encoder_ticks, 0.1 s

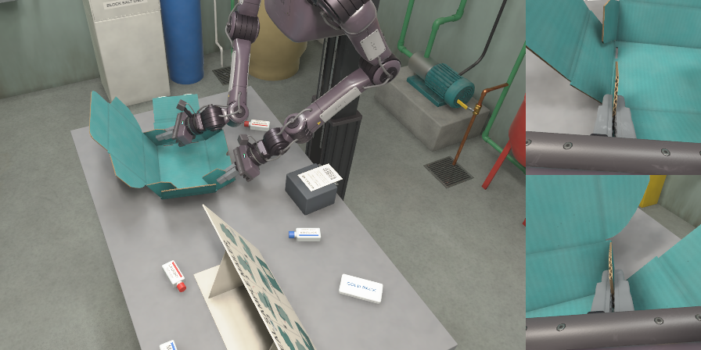R joints 14 2 -77 50 72 -42 39, 475 -115 57, 76 -44 -48, -42 -90 15, 2. L joints -40 -7 -2 96 -5 -3 -13, 348 140 55, 80 -13 -59, -16 -99 0, 2. Torso joints 933. Base. Camera 651 1155 1118, -28 -65 -70, -93 37 3
2207,2074,1171,2615,2866,1565,2491,2,1591,1966,2020,3142,1986,2009,1904,2,933,0,0,2048

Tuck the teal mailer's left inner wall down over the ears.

2206,2157,1236,2774,2741,1479,2448,0,1634,1965,1982,3206,2068,1752,1898,0,933,0,0,2048
